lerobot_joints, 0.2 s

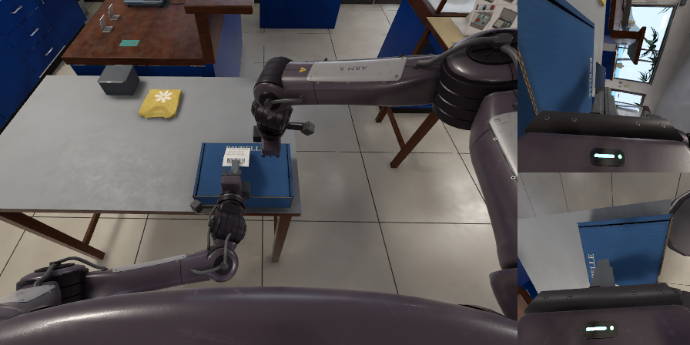R joints 94 12 -113 80 -63 -8 70, 567 -31 158, 28 0 -96, -96 1 -28, 0. L joints 20 27 -82 96 69 -30 -66, 520 66 141, 98 -2 -21, 21 -1 98, 0. Torso joints 842. Base. Head 0 57. Camera 126 0 719, 54 0 -84, 0 -100 0
{"right_j1.pos": 93.9, "right_j2.pos": 12.2, "right_j3.pos": -113.0, "right_j4.pos": 80.5, "right_j5.pos": -63.1, "right_j6.pos": -7.9, "right_j7.pos": 69.7, "right_grip.pos": 0, "left_j1.pos": 19.8, "left_j2.pos": 27.0, "left_j3.pos": -82.2, "left_j4.pos": 96.5, "left_j5.pos": 68.9, "left_j6.pos": -29.9, "left_j7.pos": -65.9, "left_grip.pos": 0, "t1.pos": 842.3, "forward.pos": 0.0, "left.pos": 0.0, "turn_left.pos": 0.0, "pan.pos": -0.1, "tilt.pos": 57.3}

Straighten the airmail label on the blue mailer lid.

{"right_j1.pos": 92.9, "right_j2.pos": 9.4, "right_j3.pos": -113.2, "right_j4.pos": 75.6, "right_j5.pos": -62.4, "right_j6.pos": -7.0, "right_j7.pos": 68.1, "right_grip.pos": 0, "left_j1.pos": 19.8, "left_j2.pos": 24.2, "left_j3.pos": -83.8, "left_j4.pos": 94.5, "left_j5.pos": 70.9, "left_j6.pos": -30.0, "left_j7.pos": -66.8, "left_grip.pos": 0, "t1.pos": 843.4, "forward.pos": 0.1, "left.pos": 0.2, "turn_left.pos": 0.0, "pan.pos": -0.1, "tilt.pos": 57.3}
